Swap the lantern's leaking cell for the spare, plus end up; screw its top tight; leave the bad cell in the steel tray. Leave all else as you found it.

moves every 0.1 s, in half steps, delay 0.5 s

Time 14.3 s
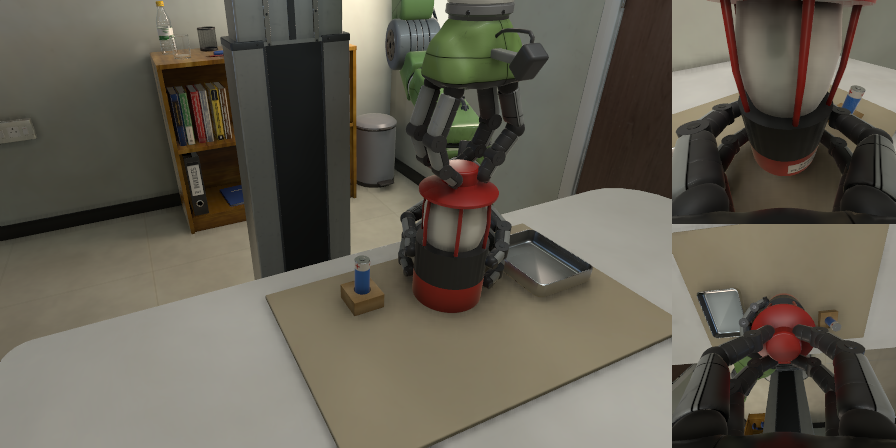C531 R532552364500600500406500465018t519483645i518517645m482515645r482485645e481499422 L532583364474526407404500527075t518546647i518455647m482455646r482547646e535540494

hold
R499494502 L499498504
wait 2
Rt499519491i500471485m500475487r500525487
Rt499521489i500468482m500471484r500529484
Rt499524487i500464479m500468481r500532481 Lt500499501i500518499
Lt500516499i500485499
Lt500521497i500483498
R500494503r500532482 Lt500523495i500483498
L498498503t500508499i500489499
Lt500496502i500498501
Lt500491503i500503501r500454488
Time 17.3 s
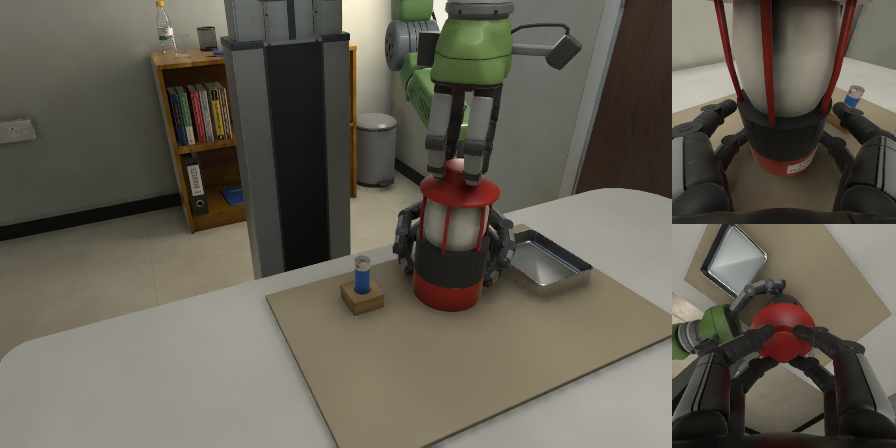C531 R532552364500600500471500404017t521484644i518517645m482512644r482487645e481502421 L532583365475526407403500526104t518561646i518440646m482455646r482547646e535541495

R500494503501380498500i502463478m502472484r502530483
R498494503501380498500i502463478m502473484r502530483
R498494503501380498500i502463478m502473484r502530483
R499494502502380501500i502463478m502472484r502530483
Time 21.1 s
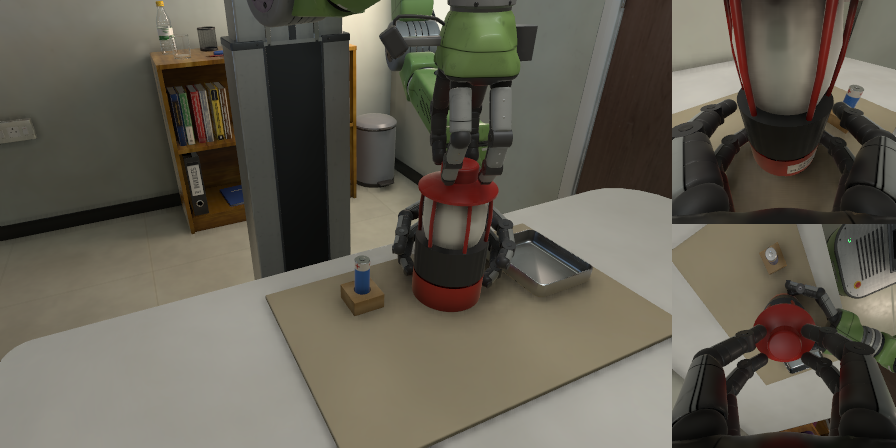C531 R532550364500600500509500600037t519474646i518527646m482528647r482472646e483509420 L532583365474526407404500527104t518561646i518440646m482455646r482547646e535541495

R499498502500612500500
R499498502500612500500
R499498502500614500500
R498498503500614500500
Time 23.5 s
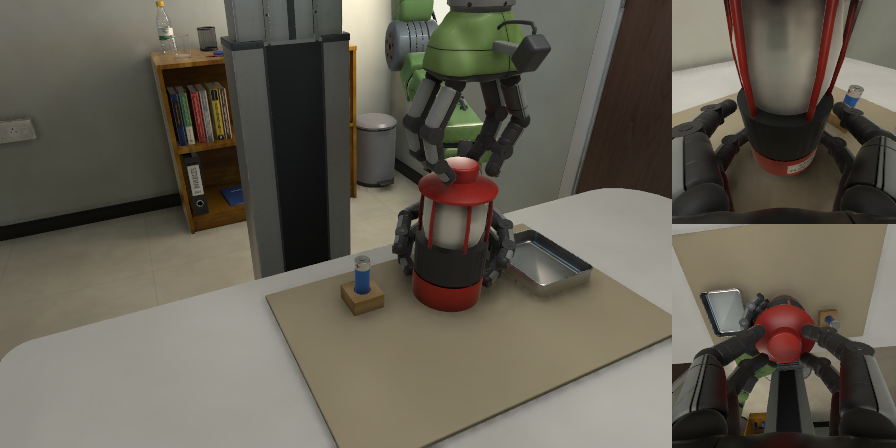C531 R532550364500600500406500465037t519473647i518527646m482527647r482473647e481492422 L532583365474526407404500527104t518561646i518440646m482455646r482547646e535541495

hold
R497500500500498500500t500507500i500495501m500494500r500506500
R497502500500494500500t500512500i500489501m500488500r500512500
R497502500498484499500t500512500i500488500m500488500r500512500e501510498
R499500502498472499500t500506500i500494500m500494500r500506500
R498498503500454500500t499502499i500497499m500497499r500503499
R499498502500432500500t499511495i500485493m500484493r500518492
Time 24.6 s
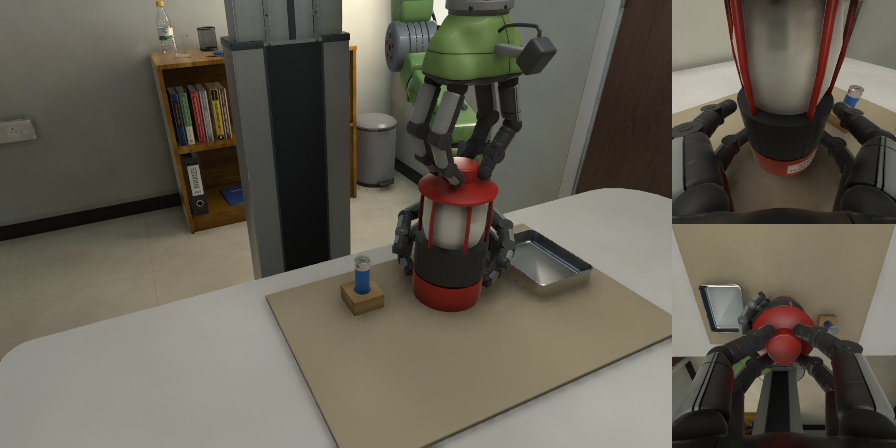C531 R532551364500600500411500454018t519484648i518518647m482518647r482481648e481494422 L532583365474526407404500527104t518561646i518440646m482455646r482547646e535541495

R498498503500386500500t499521490i500471485m500469484r500532483
R499498502500386500500t499521489i500470484m500468483r500533482
R497498500500386500500t499521489r500533482e505520494 Le500498497
R499498502500386500500r500532483
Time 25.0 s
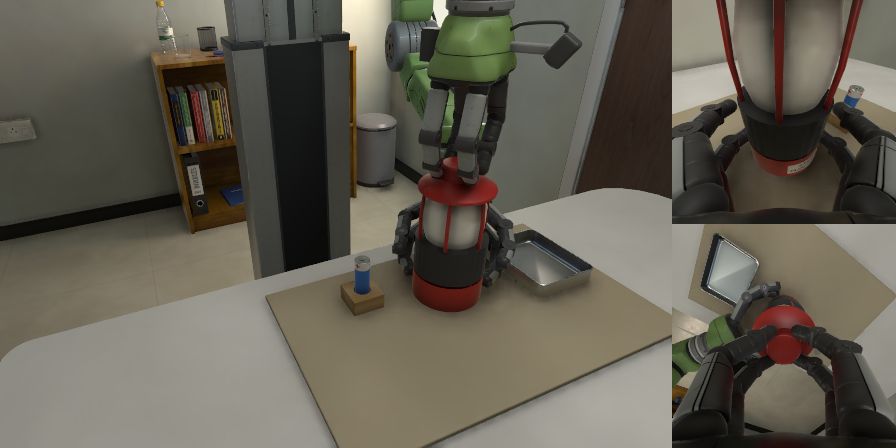C531 R532551364500600500454500411013t519486646i518515646m482517646r482483646e481497422 L532583365474526407404500527104t518561646i518440646m482455646r482547646e535541495

R499498502500386500500t499520490
R498498503500386500500
R499498502500386500500
R499498502500386500500
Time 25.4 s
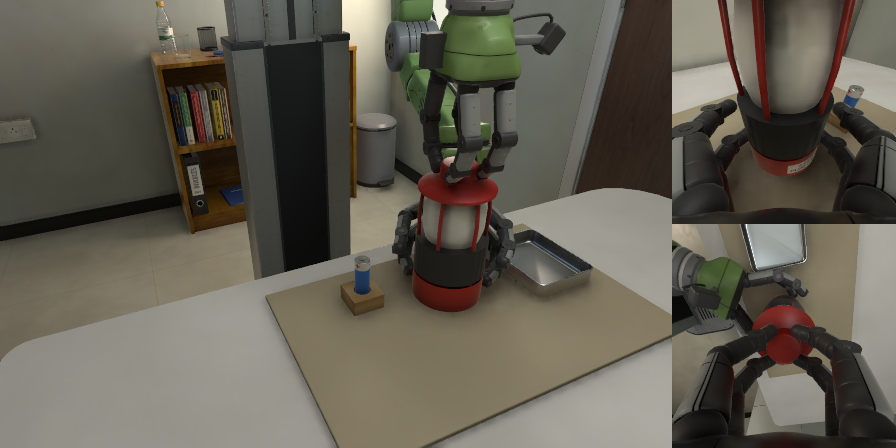C531 R532551364500600500536500407012t519487646i518515646m482516646r482484646e481500421 L532583365474526407404500527104t518561646i518440646m482455646r482547646e535541495

R499498502500386500500i500471485m500470484r500531484
R499498502500388500500
R499498502500386500500e505516494 Le500498497
R499498502500386500500
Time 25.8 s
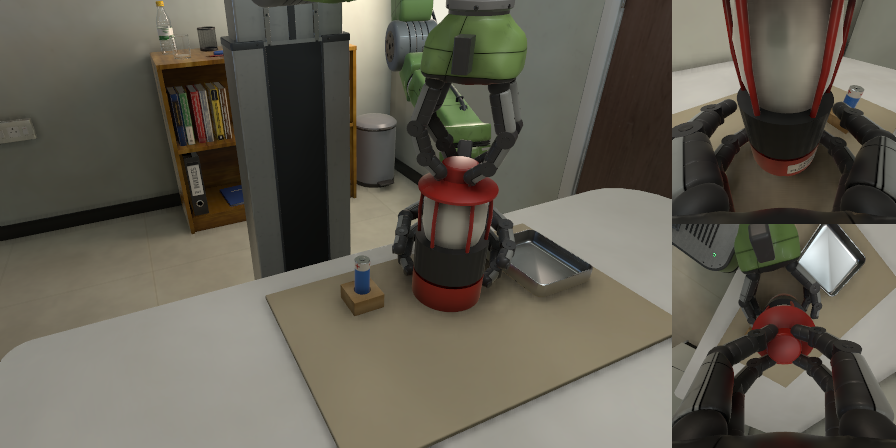C531 R532551364500600500594500465012t520487646i518515646m482516646r482484646e482504421 L532583365474526407404500527104t518561646i518440646m482455646r482547646e535541495

R499498502500386500500
R498498503499386502500
R498498503499386502500
R499498502500386500500
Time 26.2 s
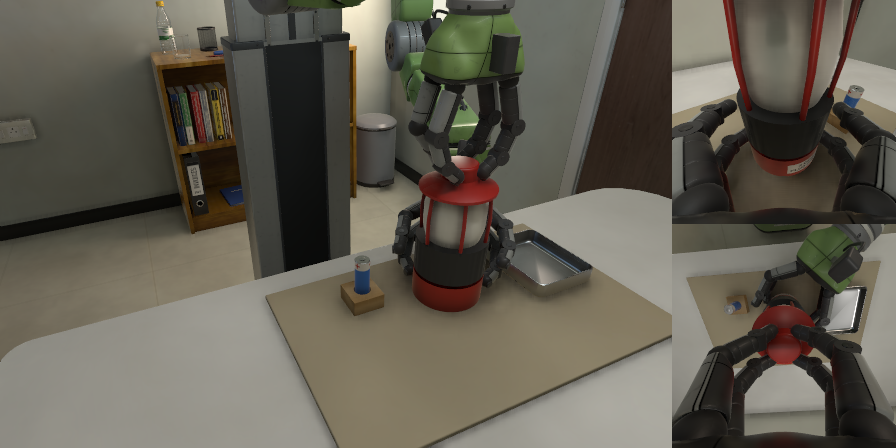C531 R532551364500600500593500537012t520487646i518515646m482516646r482484646e482506420 L532583365474526407404500527104t518561646i518440646m482455646r482547646e535541495

R499498502500386500500
R498498503500386500500t498519491
R499498502500386500500
R499496502498390499500
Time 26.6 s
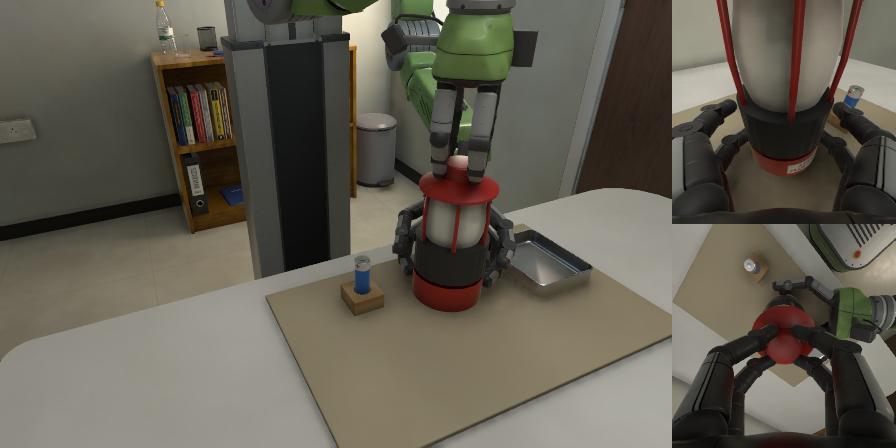C531 R532551364500600501534499594012t520487646i518515646m482516646r482484646e483509419 L532583365474526407404500527104t518561646i518440646m482455646r482547646e535540494

R498498503498414499500
R498498503499442502500i501472486r501530485
R499498502499470502500t499516492i501476488m501474487r501527487
Rt499512495i501481492m501479491r501521491
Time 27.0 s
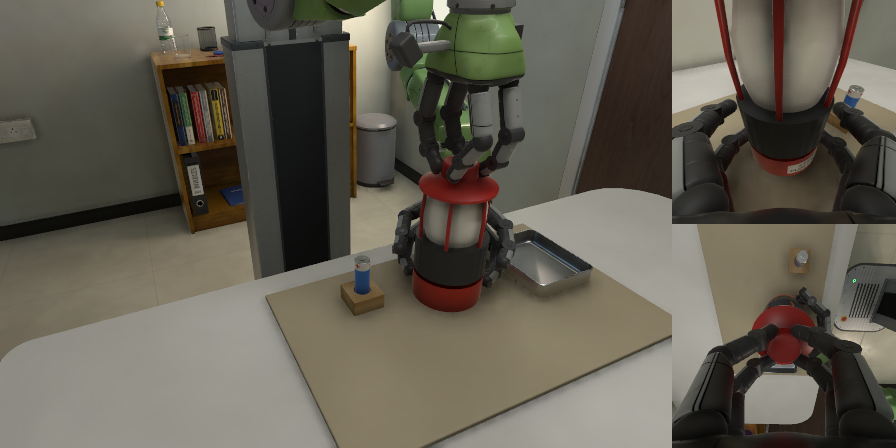C531 R532551364500600500444499583012t520487646i518515646m482516646r482484646e483510419 L532583365474526407404500527104t518561646i518440646m482455646r482547646e535541494

Rt499513494i501479491m501478490r501523490
Rt498515493i501476489m501474488r501526488
Rt499513495i501481492m501479491r501521491
R498496503500502500500t500504499i500493498m500492498r500508498
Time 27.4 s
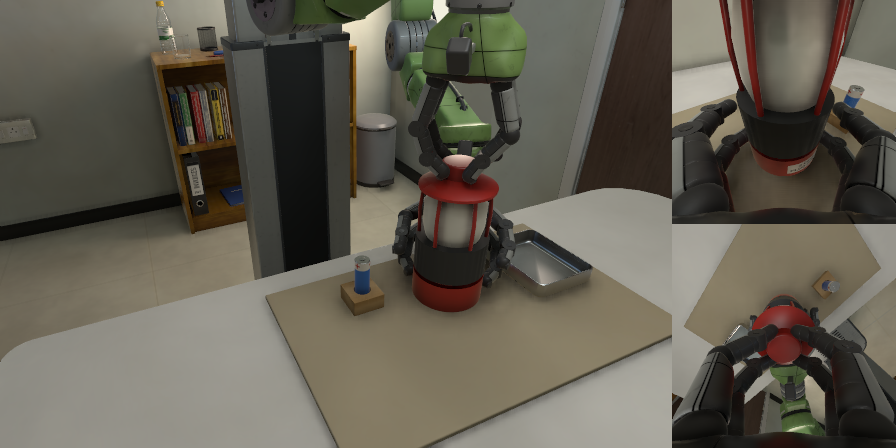C531 R532550364500600500406500533012t519487646i518515646m482516646r482484646e483512419 L532583365474526407404500527104t518561646i518440646m482455646r482547646e535541495

R498496503500506500500t500499500i500501500m500501500r500499500
R499496502498516499500t500499500i500501500m500501500r500499500
R499496502498528499500t500498499i500502499m500502499r500498499
R498496503500548500500i500502500r500498500
R498496503500568500500t499494500i500506500m500505500r500494500e501496498
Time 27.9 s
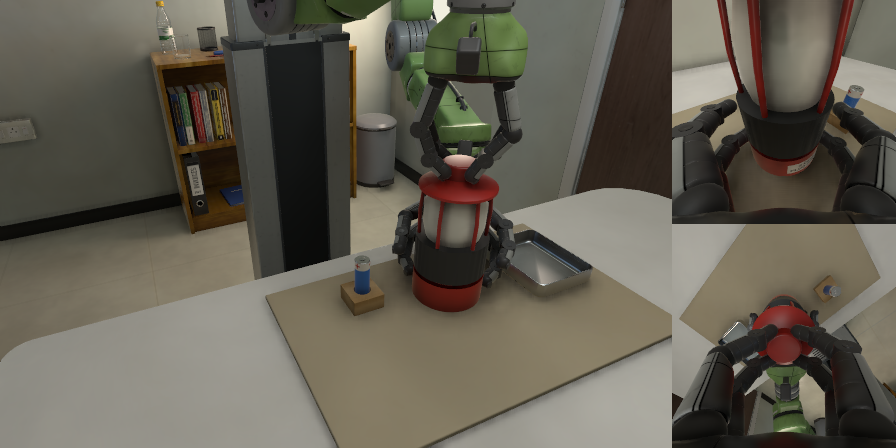C531 R532550364500600500404500529013t519487646i518515646m482516646r482484646e483512419 L532583365474526407404500527104t518561646i518440646m482455646r482547646e535541494

R499498502500588500500t499490500i500511500m500509500r500490500
R499498502500604500500i500509500m500508500r500490500
R498498503500612500500t499494500i500505500m500504500r500496500
R498498503500614500500e500492500
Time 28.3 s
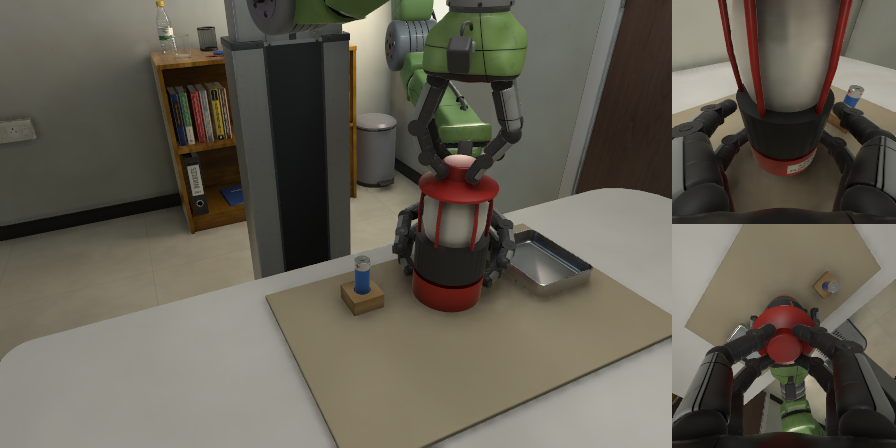C531 R532550364500600500408500540017t520484646i518517646m482519647r482481646e483512419 L532583365474526407404500527104t518561646i518440646m482455646r482547646e535541494

R500498503500614500500
R499498502500614500500r500501500
R498498503500614500500
R498498503500614500500e498490499
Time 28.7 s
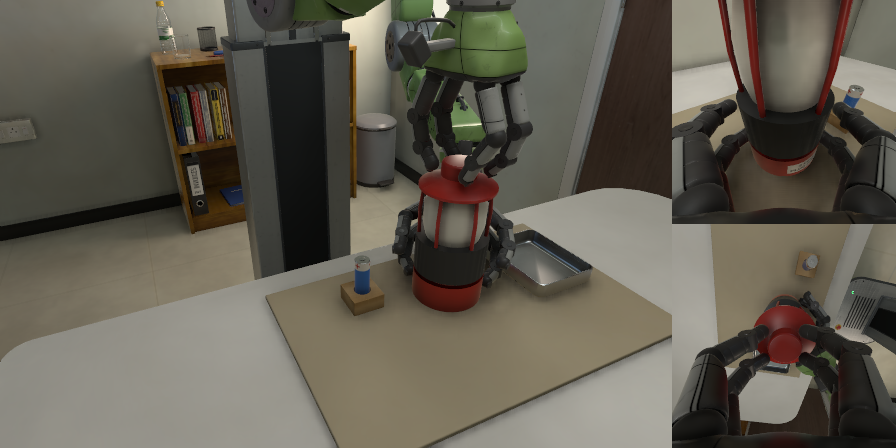C531 R532550363500600500449500586035t519475646i518526646m482526646r482473646e483510419 L532583365474526407404500527104t518561646i518440646m482455646r482547646e535541495

R499498502500612500500
R499498502500612500500
R499498502500614500500
R499498502500614500500e497488500
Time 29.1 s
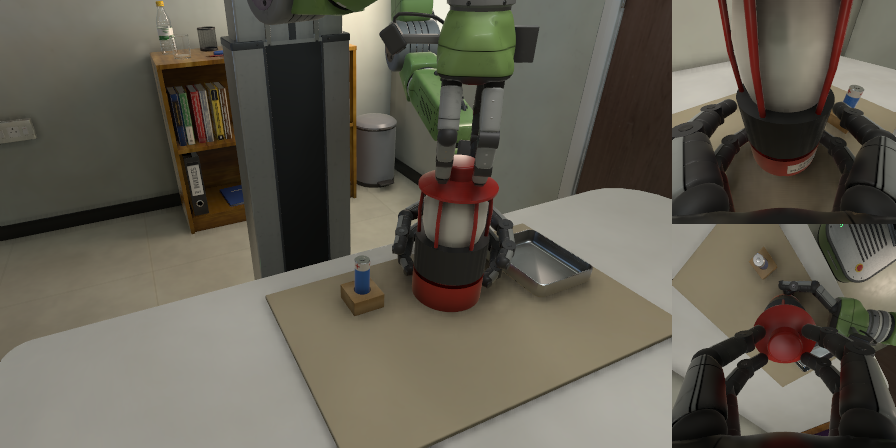C531 R532550364500600500530500595038t518473646i518527646m482527646r482472646e483508420 L532583365474526407404500527104t518561646i518440646m482455646r482547646e535541495

R498498503500612500500
R498500503500612500500
R498498503498614499500
R499498502498614499500e497490500
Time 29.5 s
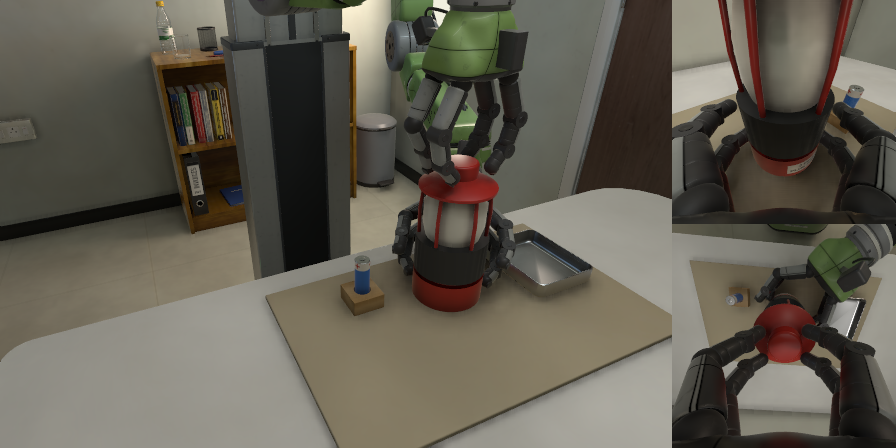C531 R532550364500600500591500541038t518473646i518527646m482527646r482473646e482505420 L532583365474526407404500527104t518561646i518440646m482455646r482547646e535541495

R499498502500614500500
R499498502500614500500
R499498502500614500500
R499498504498614499500
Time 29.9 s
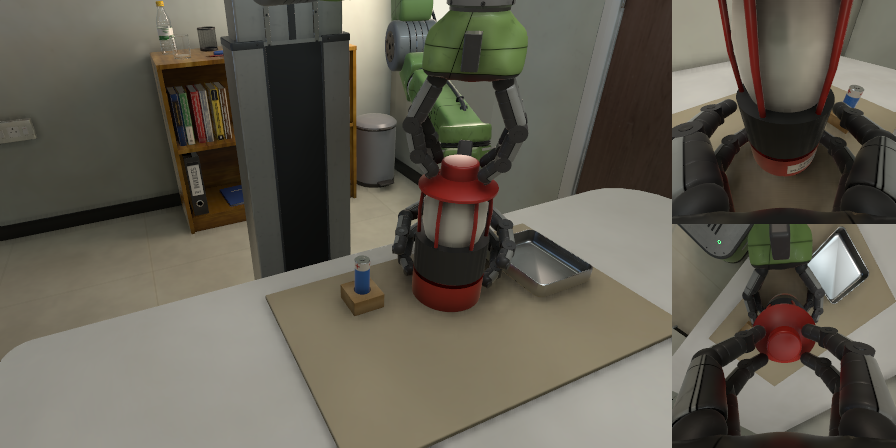C531 R532550364500600501592501460038t518473646i518527646m482527646r482473646e482502421 L532583365474526407404500527104t518561646i518440646m482455646r482547646e535541495

R498498503498612499500e499488502
R498498503500612500500
R499498502500614500500
R500498503500610500500
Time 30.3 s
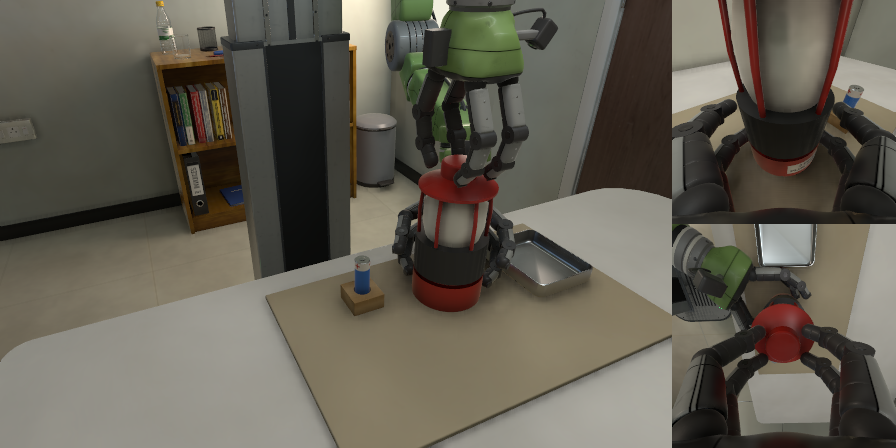C531 R532550363500600500531500405038t518473646i518527646m482527646r482473646e481499421 L532583365474526407404500527104t518561646i518440646m482455646r482547646e535541495

R499498502500586500500e501488498
R499496502498558499500
R499498502498530499500
hold
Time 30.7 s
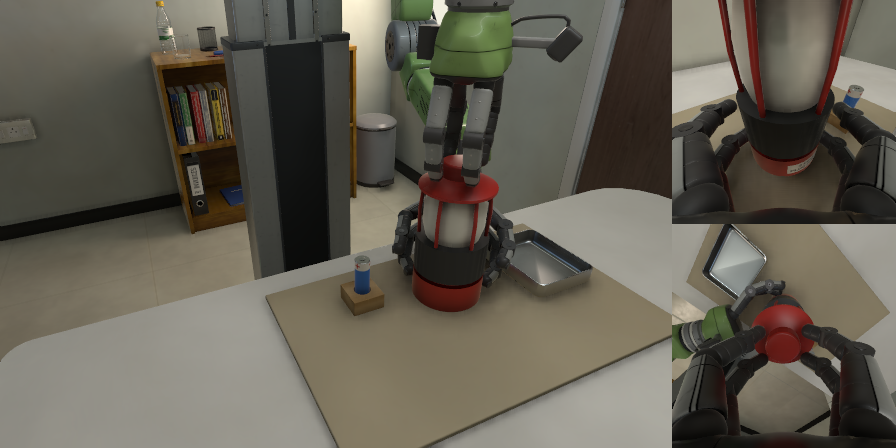C531 R531550364500600500450500414038t518473646i518527646m482527646r482473646e481496422 L532583365474526407404500527104t518561646i518440646m482455646r482547646e535541494

hold
hold
R498500503502496501500t500505500i500495500m500495500r500505500
R498500503502492501500t500510500i500490500m500489500r500511500
